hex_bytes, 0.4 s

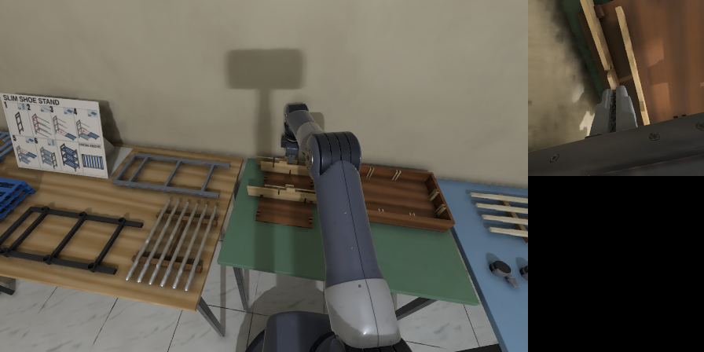R 111 654 690, 1 99 10, -16 10 -98, 4. Base. Camera 718, 0 74 67, 100 0 0

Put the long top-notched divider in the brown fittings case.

7F97FC7A58087F9806FF2800800800
